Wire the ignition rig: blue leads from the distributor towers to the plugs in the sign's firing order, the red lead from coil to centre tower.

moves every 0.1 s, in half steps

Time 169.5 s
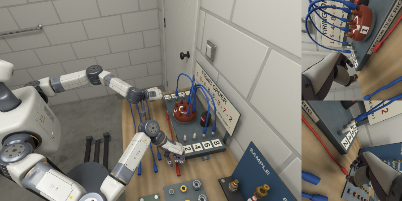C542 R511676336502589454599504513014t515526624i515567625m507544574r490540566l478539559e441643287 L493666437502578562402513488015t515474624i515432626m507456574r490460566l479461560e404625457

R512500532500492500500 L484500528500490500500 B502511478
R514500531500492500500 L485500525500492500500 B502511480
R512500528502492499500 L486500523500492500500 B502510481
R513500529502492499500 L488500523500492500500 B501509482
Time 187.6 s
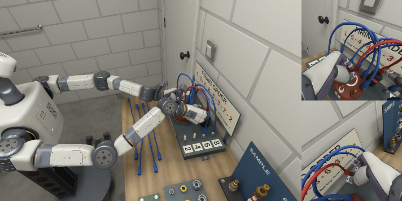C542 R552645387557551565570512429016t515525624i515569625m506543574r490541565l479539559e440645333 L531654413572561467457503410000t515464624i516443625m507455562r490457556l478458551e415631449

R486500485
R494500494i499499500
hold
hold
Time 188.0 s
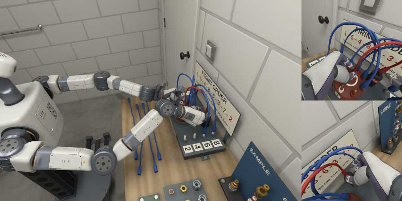C542 R550645385557551565570512429016t515525624i515568625m506543574r490541566l479539559e439647330 L531654413572561467457503410000t515464624i516443625m507455562r490457556l478458551e415631449

Ri500499500
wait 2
R516506511501490495500
R531510524501480490500
R534512526500478488500 Lt507466483i507533482
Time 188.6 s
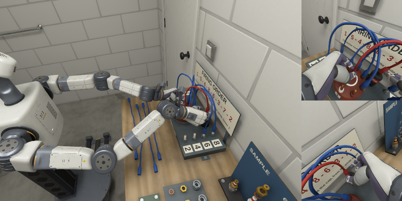C542 R553646388554548569575510434015t515525624i515568625m506543574r490541566l479539559e439646332 L531654413572561467457503410000t515464624i516443625m507455562r490457556l478458551e415631449

R529510520501482490500 Lt507465482i507535481
R520506514500488493500 Lt507463480i508536479
R511504507500492496500
R507502503m500501500
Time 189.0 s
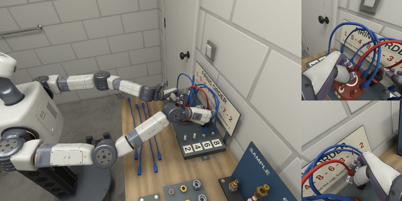C542 R557647391550546574581506442015t515525624i515568625m506543574r490541566l479539559e440643335 L531654413572561467457503410000t515464624i516443626m507455562r490457556l478458551e415631449

hold
hold
Rt500505500i500495500
hold
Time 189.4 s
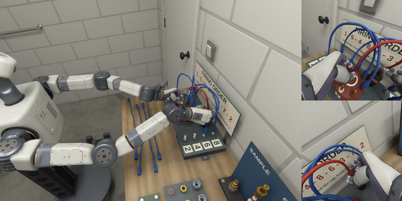C542 R557647391550546574581506442014t515526624i515567625m506544574r490541566l479539559e440643335 L531654413572561467457503410000t515464624i516443626m507455562r490457556l478458551e415631449

Rt500505500i500495500
Rt500504500i501495500
Rt500504500i501495500
Rt500505500i501495500
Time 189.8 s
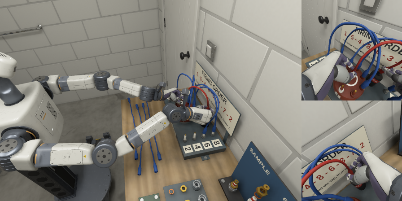C542 R557647391550546574581506442006t515532625i516560626m506544574r490541566l479539559e440643335 L531654413572561467457503410000t515464624i516443626m507455562r490457556l478458551e415631449

Rt500501500i500499500
Rt501514495i502486495m500500499r500500499l500501499
R500502500t502527489i504473488m500500497r500500497l501500497
Rt504536483i507465481
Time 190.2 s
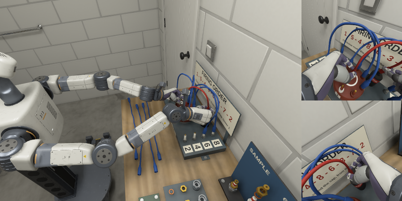C542 R557647391550546574581506442002t515534624i517559626m506544573r490541565l479539558e440643335 L531654413572561467457503410000t515464624i516443626m507455562r490457556l478458551e415631449

Rm500500497r500500497l501500497
R503502501499500498500t505535483i506466481m500500497r500500497l500500497
R502502503498500497500t505536482i507465480m500500497
R501502506497500495500m500500497r499500497l500500498 Lt508463481
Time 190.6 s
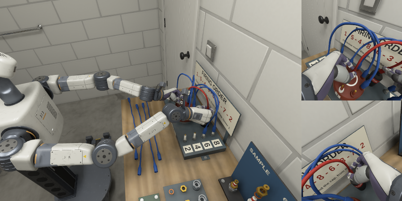C542 R557647391550545574581504442001t515535624i516558625m506544569r491540561l479539555e440643335 L531654413572561467457503410000t515464624i516443626m507455562r490457556l478458551e415631449

R502502508497498495500t505537481i507464479m500500497r499500497l500501498
R504504507497498495500i508463479m500500497
R503506505496500498500m500500497r500501497l500501498
R504512502m500500497
